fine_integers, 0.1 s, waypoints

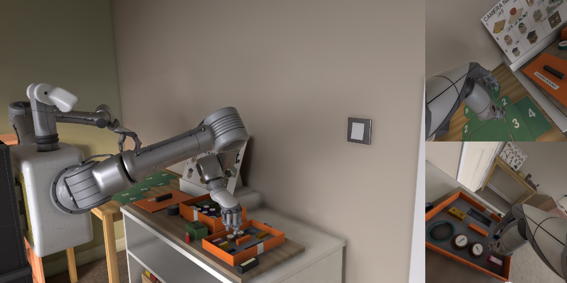R 551 -248 93, 0 2 -100, -3 -100 -2, 10, tips 15 32 134, 17 69 136, 7 47 79, -11 44 71. L 548 522 236, 0 0 -100, -100 7 0, 54, tips 13 -16 134, 25 -86 135, 6 -86 135, -11 -87 131. Base. Camera -212 -1167 665, 59 78 -21, 79 -61 -4
55055,-24797,9257,-31165,541,-10,1018,1543,3169,13441,1670,6942,13587,682,4672,7917,-1081,4355,7122,54794,52207,23614,-21470,22923,19,5393,1290,-1581,13371,2473,-8585,13534,636,-8602,13509,-1115,-8691,13129,0,0,0

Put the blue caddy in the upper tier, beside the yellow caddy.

60247,-24607,9981,-30875,1345,-16,2286,1343,2169,13441,1570,7942,13587,666,4657,7966,-1075,4386,7102,54823,52179,23615,-21482,22958,-65,5406,1285,-1549,13346,2468,-8554,13502,635,-8617,13482,-1120,-8718,13126,46,-20,0
